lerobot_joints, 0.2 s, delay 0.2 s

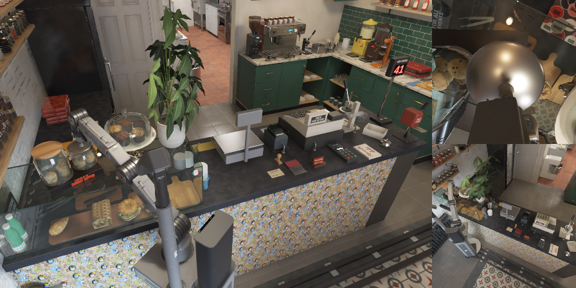R joints -5 36 -12 31 9 94 -2, 651 10 445, 33 1 -94, 2 -100 0, 0. Torso joints 582. Base. Camera -559 590 1256, 46 -69 -57, -83 -55 0
{"j1.pos": -5.3, "j2.pos": 35.7, "j3.pos": -12.3, "j4.pos": 31.0, "j5.pos": 8.8, "j6.pos": 94.4, "j7.pos": -2.4, "grip.pos": 0, "t1.pos": 582.3, "forward.pos": 0.0, "left.pos": 0.0, "turn_left.pos": 0.0}

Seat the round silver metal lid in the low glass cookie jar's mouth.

{"j1.pos": -5.8, "j2.pos": 34.9, "j3.pos": -12.4, "j4.pos": 35.0, "j5.pos": 8.6, "j6.pos": 90.6, "j7.pos": -2.6, "grip.pos": 0, "t1.pos": 580.9, "forward.pos": 0.0, "left.pos": -0.1, "turn_left.pos": 0.0}
